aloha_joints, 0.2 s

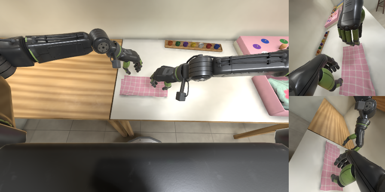R joints 93 49 -113 128 52 -38 31, 387 -73 101, 13 1 -99, 44 89 6, 29, tips 15 25 124, 21 68 126, 4 68 125, -13 69 122, -28 71 109. L joints 86 39 -99 101 86 -43 -2, 482 56 101, 0 1 -100, -44 90 1, 29, tips 15 -25 124, 21 -69 125, 4 -68 125, -13 -69 122, -28 -71 109. Torso joints 399. Base. Head 0 62. Camera 87 -1 568, 47 0 -88, 0 -100 0
[1.501, 0.674, -1.731, 1.759, 1.493, -0.744, -0.027, 0.30, 0.015, -0.025, 0.124, 0.021, -0.069, 0.125, 0.004, -0.068, 0.125, -0.013, -0.069, 0.122, -0.028, -0.071, 0.109, 1.622, 0.854, -1.964, 2.237, 0.903, -0.657, 0.547, 0.30, 0.015, 0.025, 0.124, 0.021, 0.068, 0.126, 0.004, 0.068, 0.125, -0.013, 0.069, 0.122, -0.028, 0.071, 0.109, 0.399, 0.000, 0.000, 0.000, -0.002, 1.080]

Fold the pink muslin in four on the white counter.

[1.480, 0.624, -1.708, 1.686, 1.588, -0.761, -0.189, 0.30, 0.015, -0.025, 0.124, 0.021, -0.069, 0.125, 0.004, -0.069, 0.125, -0.013, -0.069, 0.122, -0.028, -0.071, 0.109, 1.650, 0.787, -1.996, 2.182, 0.995, -0.600, 0.445, 0.30, 0.015, 0.024, 0.124, 0.021, 0.068, 0.126, 0.004, 0.069, 0.125, -0.013, 0.069, 0.122, -0.028, 0.071, 0.110, 0.398, 0.000, 0.000, 0.000, -0.002, 1.080]
